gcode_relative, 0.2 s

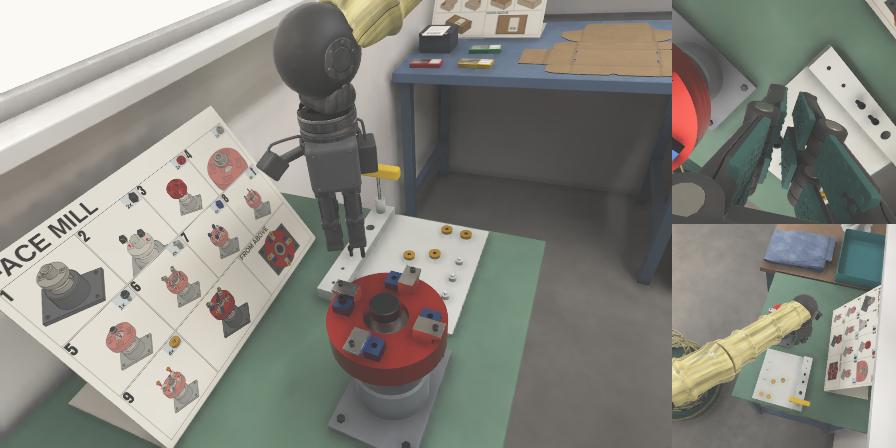R 817 23 168, 1 -1 -100, 32 -95 1, 8. Base. Camera 658 434 522, 30 -73 -61, -95 -28 -14

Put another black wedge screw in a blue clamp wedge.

G91 G1 X-25.8 Y25.8 Z35.0 A-0.3 B0.0 C-13.6 S0.0
